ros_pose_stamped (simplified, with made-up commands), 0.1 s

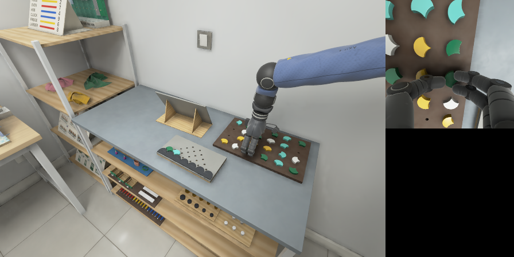R 771 -175 26, -4 3 -100, -90 43 5, 14, tips 0 -20 158, 15 17 160, -15 16 160. Camera 143 6 629, 78 10 -62, 13 -99 0
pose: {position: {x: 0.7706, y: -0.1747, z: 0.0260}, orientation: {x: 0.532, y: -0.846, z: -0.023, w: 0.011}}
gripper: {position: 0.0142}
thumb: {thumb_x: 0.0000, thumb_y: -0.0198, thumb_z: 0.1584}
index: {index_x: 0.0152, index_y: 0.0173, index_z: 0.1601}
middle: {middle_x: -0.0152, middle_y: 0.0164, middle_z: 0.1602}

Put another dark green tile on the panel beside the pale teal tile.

pose: {position: {x: 0.7701, y: -0.1727, z: 0.0386}, orientation: {x: 0.532, y: -0.846, z: -0.023, w: 0.011}}
gripper: {position: 0.0000}
thumb: {thumb_x: 0.0000, thumb_y: -0.0150, thumb_z: 0.1562}
index: {index_x: 0.0152, index_y: 0.0135, index_z: 0.1581}
middle: {middle_x: -0.0152, middle_y: 0.0126, middle_z: 0.1588}
